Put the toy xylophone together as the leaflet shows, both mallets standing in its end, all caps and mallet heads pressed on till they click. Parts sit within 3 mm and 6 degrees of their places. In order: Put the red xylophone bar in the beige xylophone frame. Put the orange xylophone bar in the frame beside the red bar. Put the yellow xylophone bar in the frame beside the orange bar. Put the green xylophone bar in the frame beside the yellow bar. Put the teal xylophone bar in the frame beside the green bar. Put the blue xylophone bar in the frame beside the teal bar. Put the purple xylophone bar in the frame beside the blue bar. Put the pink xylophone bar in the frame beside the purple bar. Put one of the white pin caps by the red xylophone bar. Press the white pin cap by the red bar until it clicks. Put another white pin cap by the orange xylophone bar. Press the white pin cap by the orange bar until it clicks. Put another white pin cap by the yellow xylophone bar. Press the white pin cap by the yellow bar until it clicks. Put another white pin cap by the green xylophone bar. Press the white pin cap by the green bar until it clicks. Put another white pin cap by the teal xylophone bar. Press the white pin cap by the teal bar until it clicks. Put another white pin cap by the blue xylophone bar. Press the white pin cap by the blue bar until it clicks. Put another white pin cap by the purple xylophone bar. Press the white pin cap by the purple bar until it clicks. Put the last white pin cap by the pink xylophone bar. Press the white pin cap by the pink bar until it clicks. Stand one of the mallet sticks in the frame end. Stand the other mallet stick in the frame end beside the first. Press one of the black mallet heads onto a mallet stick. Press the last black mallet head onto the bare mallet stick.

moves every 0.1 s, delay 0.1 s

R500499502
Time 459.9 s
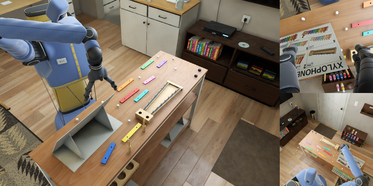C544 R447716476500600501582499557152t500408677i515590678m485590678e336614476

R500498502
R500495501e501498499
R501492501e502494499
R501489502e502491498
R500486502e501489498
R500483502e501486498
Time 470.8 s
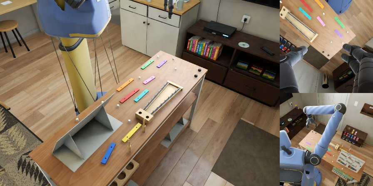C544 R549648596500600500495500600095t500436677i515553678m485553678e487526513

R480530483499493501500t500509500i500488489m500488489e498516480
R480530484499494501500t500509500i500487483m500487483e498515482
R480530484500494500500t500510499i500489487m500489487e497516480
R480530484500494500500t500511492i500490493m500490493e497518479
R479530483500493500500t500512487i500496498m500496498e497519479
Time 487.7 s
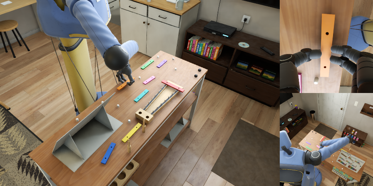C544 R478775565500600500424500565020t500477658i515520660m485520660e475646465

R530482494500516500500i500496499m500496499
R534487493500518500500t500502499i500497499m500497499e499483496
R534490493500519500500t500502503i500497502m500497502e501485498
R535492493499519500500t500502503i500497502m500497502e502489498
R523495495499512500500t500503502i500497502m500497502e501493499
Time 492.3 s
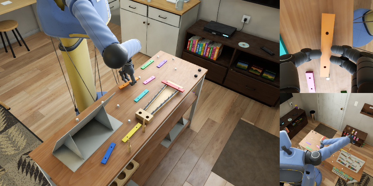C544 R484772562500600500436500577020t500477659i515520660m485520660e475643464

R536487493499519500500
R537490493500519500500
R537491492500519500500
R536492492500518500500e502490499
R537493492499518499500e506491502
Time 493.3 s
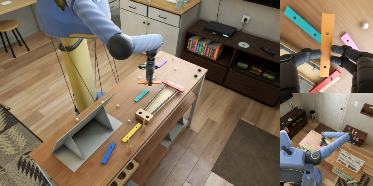C544 R525763553500600500502500600020t500477659i515520660m485520660e481632466

R537493492500519499500
R536492493500519499500
R536493493500518500500e511496507
R536494493500518500500
R537497492499519499500
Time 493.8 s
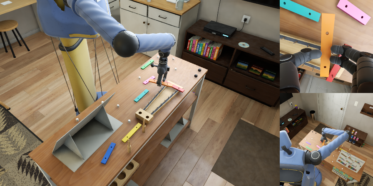C544 R545760549500600500537500593020t500477659i515520660m485520660e487630469

R535500492499518499500
R528506494500514499500
R518511497500510499500
R508508499
hold
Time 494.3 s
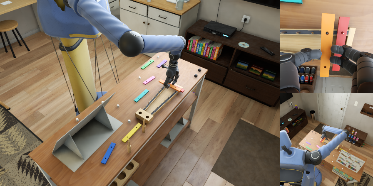C544 R561763545499600500560500580020t500477659i515520660m485520660e492633474

hold
hold
hold
hold
R499501502500501500500
R499503502
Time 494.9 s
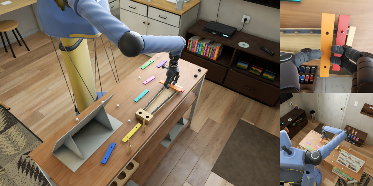C544 R561763545500600500560500580020t500477659i515520660m485520660e492633474

R500504501e502501502
R500505501
R499507501
R498509501
R499509501
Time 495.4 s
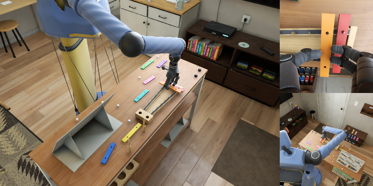C544 R561767545500600500561500579020t500477659i515520660m485520660e493635475

R499509501
R499507502
R499504502
hold
hold
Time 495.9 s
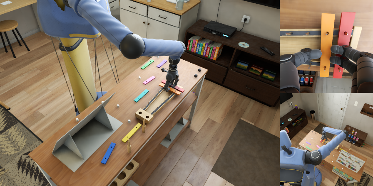C544 R561771545500600500561500579020t500477659i515519660m485519660e494637476

Rt500503499i500498499m500498500
R499499500t500499500i500499500m500499500
R499498501t500498500i500502500m500502500
R499496501t500497500i500503500m500503500
R500493501t500496500i500505500m500505500
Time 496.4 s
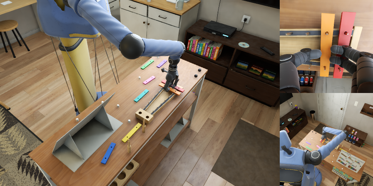C544 R561771545500600500561500579021t500476659i515519660m485519660e493637476

R499489500500499500500i500505500m500505500
R495480495500496500500m500504500
R489472488500493500500e487483487
R480472476500488501500i500501500e478478480
R473477467500484501500
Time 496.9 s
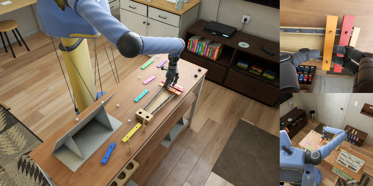C544 R559764542501600500556500583031t500472659i515525660m485526660e490632472

R469483461500483500500
R468487460500483501500t500501500
R468489460500483501500
R469490460499483501500e458488478
R468490461499483501500
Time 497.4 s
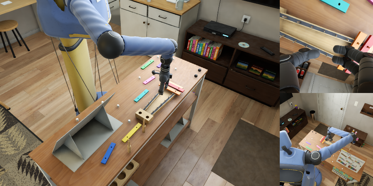C544 R543755521500600500527499596031t500472659i515526660m485526660e468624457

R468489460500483500500
R467490460500483500500
R468490459500483501500
R468490460500482501500e456492488
R468489460499482501500
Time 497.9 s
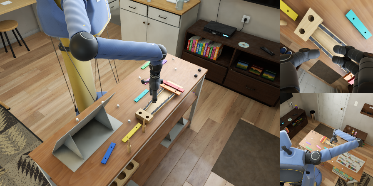C544 R526750498500600500495500600031t500473659i515526660m485526660e442620447

R469489461499483500500
R469490461500484500500
R468490460500483501500
R468491460499483501500
R469497461499483500500
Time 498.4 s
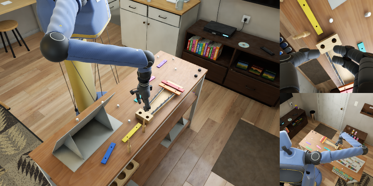C544 R509745475500600501462500592031t500473659i515526660m485526660e415618442

R469505462500483500500
R473519467500483501500
R478532473499483501500
R485542482499483500500
R491544490499484499500e511504499
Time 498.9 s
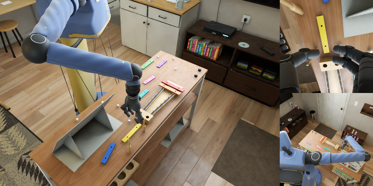C544 R494753456500600501434499575031t500473659i515526660m485526660e399620442

R495537496499488499500
R498524500499493499500
R498512501
R499502502500499500500
hold
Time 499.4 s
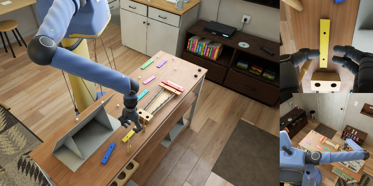C544 R492770452500600500421500561031t500473659i515526660m485526660e403622442

hold
R502505500
R504513499
R503517499
R501516500500499499500
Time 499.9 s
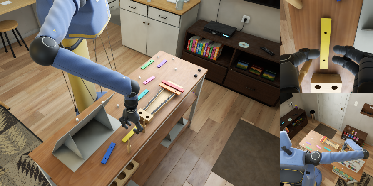C544 R493773452500600500421500561031t500473659i515526660m485526660e407622442

R500512501
R499506501
R499502501
hold
hold
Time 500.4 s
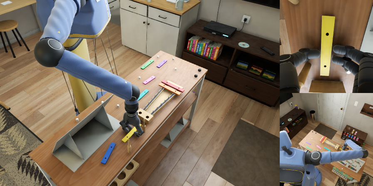C544 R493780451500600500420500560031t500473659i515526660m485526660e410624442

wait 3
R498497501
hold
R499498501
hold
hold
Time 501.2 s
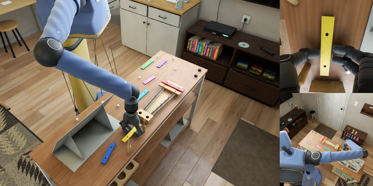C544 R493780451500600500420500560031t500473659i515526660m485526660e409624442

Rt500505500i500495500m500495500
hold
Ri500495500m500495500
Rt500503500i500495500m500495500
Rt500503500i500495500m500495500
Rt500499499i500499500m500499500
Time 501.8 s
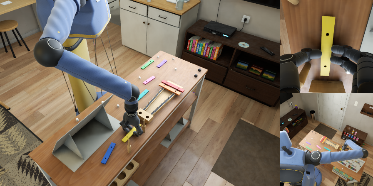C544 R493780451500600500420500560021t500477659i515521660m485521660e409624442

Rt500501498i500498499m500498499
Rt500503497i500497498m500497498
Rt500505497i500497498m500497498
hold
R499496501t500506497i500495498m500495498
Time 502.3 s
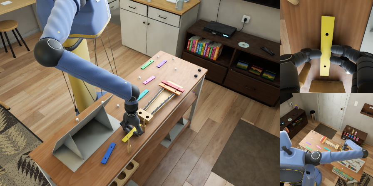C544 R493780451500600500420500560020t500477658i515520660m485520660e409624442

R499493501
R499484502500499500500
R500471502500496500500
R500459502500492500500
R500451503500487501500
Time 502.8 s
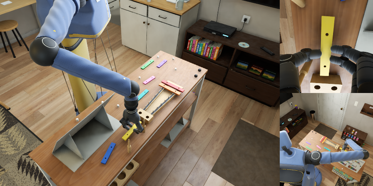C544 R493771452501600500418500557020t500477659i515519660m485519660e405622442

R502447505500485501500
R504446506500484501500
R506447509500484501500
R509448513500484501500
R513452518500484501500
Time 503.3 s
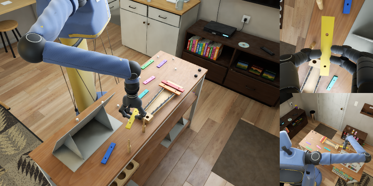C544 R496742455501600500405501531020t500477659i515519660m485519660e395619442

R518459526500483501500e517492498
R523475534500483501500
R529493540500484501500
R529508542500484501500
R529513542500484501500
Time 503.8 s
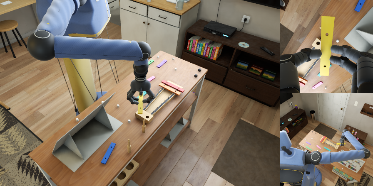C544 R508730471500600499400500500020t500477659i515519660m485519660e406616442

R529515541501484500500
R529515541501484500500
R528514541500484500500
R529514542500484499500
R529515542500484499500e552490512
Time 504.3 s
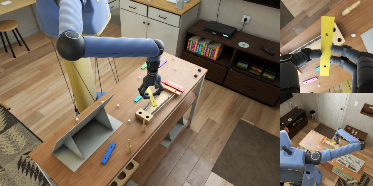C544 R524739494499600499405499469020t500477659i515519660m485519660e433618445

R529515542500484499500e553488515
R529513541500484499500e549499517
R527515541501484500500e545508518
R528515541501484500500e547508521
R529516541501484499500
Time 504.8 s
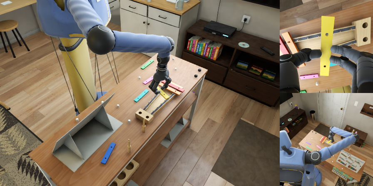C544 R540748516499600500419499442020t500477659i515519660m485519660e462616454

R528519541500484499500
R525522537500485499500
R520523531500487499500
R511521518500491500500
R505515509500495499500
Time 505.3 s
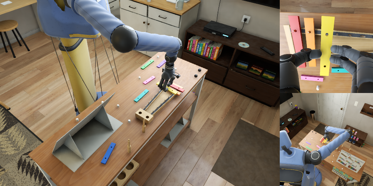C544 R553761535499600500438499422020t500477659i515519660m485519660e485622468

hold
hold
R499498501
hold
hold
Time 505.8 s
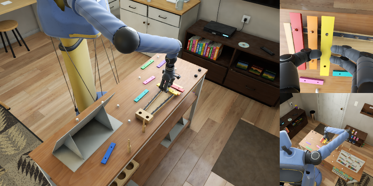C544 R554764536500600500440500420020t500477659i515519660m485519660e487625469

R499500501
R497502500
R497504500
R498505501e502503502
R499507502e503504503
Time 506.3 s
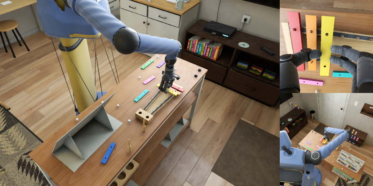C544 R554765536500600500440500420020t500477659i515519660m485519660e487626469

R500508502e502505502
R499509501
R499508500
R499506500
R499504501
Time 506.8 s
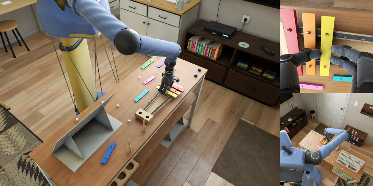C544 R554771536500600500440500420020t500477659i515519660m485519660e489628471

hold
R499500501t500505498i500494497
hold
hold
R499499501t500503500i500497499m500497499
Rt500500499i500500501m500500501
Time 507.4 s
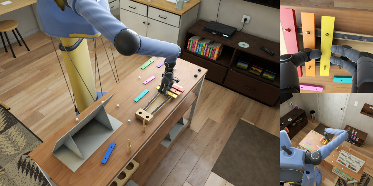C544 R554772536501600500440500420020t500477658i515520660m485520660e488629471

R499498501t500498500i500502500m500502500
R499497501t500497500i500503500m500503500
R500493501t500495500i500506499m500506499
R499489503t500497500
R497481509500496500500
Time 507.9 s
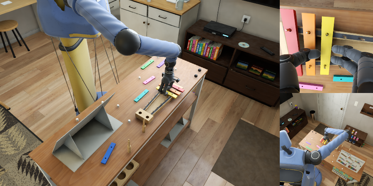C544 R554770536500600500440500420028t500473658i515524660m485524660e488628470

R494476517500491500500
R491480528500486501500
R488487538500483501500
R487493542500482500500e520496516
R487497542500481500500e520498516
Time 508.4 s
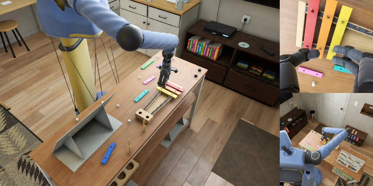C544 R549761550500600500459500409031t500472658i515526660m485526660e492624473

R486499542500481501500
R485500541500482501500
R485500541500482500500
R485501542500482500500
R486500542500482500500e523503525
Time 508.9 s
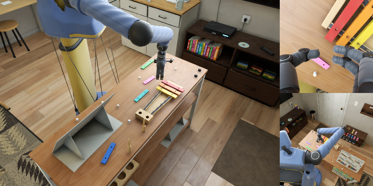C544 R541762572500600500494500400031t500472658i515526660m485526660e504624484

R487500542500482500500e523501525
R487499543500481501500
R486500542500481501500
R486500542500482500500
R486500541501482500500
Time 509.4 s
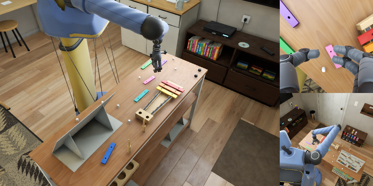C544 R534762594500600499529499404031t500472658i515526660m485526660e517626500

R486500542501482500500
R486500541500482500500
R486501542500482500500e520504538
R486503542500482500500e519505539
R486506541500482500500e517508538
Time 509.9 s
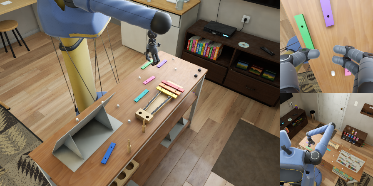C544 R526763617500600500560500420031t500472658i515526660m485526660e529628519

R487510538500482500500
R491513528500486500500
R494515517500491500500
R496510508
R498503503501499500500
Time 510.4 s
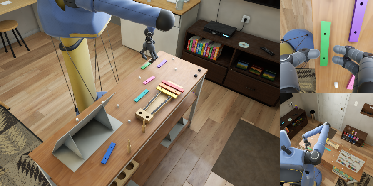C544 R521770632500600499578500438031t500472658i515526660m485526660e536634538

hold
R499499501500500500500
R499500501
R499511501
R498521501
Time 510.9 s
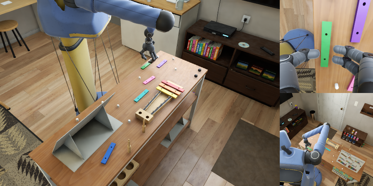C544 R521771632500600500579500438031t500472658i515526660m485526660e536635538

R497521501
R498515500
R499507500
hold
hold
